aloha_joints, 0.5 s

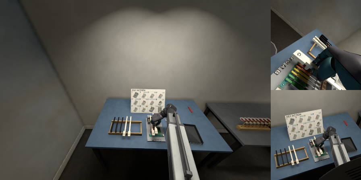R joints 12 85 76 36 -94 -104, 574 1 123, 0 0 -100, -3 100 0, 8, tips 15 36 122, 23 60 122, 6 59 122, -8 30 75, -16 30 66. Torso joints 693. Base. Camera 43 173 872, 83 2 -56, 3 -100 0
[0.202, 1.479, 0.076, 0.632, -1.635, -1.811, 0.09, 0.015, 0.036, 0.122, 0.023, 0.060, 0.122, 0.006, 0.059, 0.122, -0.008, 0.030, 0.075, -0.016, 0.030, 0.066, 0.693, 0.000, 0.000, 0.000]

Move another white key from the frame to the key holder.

[0.204, 1.494, 0.076, 0.633, -1.648, -1.803, 0.00, 0.016, 0.047, 0.117, 0.023, 0.056, 0.121, 0.006, 0.054, 0.120, -0.008, 0.031, 0.074, -0.015, 0.030, 0.066, 0.693, 0.000, 0.000, 0.000]
